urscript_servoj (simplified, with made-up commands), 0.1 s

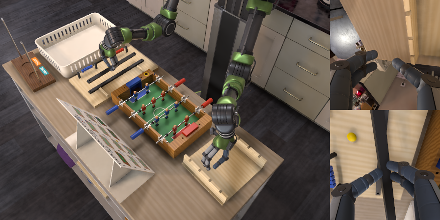R joints -1 20 93 -39 -101 -112, 594 -273 989, 0 2 -100, -20 98 2, 9, tips 0 -13 142, 12 11 146, -12 16 147. L joints 25 34 80 -20 -106 -48, 675 509 1049, 58 9 -81, -76 42 -50, 25, tips 0 21 145, 12 -21 147, -12 -21 146. Torso joints 713. Base. Camera 1174 755 2056, -43 -45 -78, -73 69 1
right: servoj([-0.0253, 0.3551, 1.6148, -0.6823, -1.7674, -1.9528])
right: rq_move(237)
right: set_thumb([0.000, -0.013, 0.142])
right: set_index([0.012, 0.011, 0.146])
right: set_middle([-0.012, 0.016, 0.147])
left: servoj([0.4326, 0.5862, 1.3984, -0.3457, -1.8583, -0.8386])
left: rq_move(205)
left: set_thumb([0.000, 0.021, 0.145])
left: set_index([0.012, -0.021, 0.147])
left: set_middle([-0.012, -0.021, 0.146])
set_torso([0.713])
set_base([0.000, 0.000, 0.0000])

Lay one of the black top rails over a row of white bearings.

right: servoj([-0.1538, 0.3794, 1.6221, -0.6439, -1.7070, -2.0842])
right: rq_move(255)
right: set_thumb([0.000, 0.011, 0.130])
right: set_index([0.012, -0.009, 0.136])
right: set_middle([-0.012, -0.011, 0.134])
left: set_middle([-0.012, -0.021, 0.147])
set_base([0.000, 0.000, -0.0003])
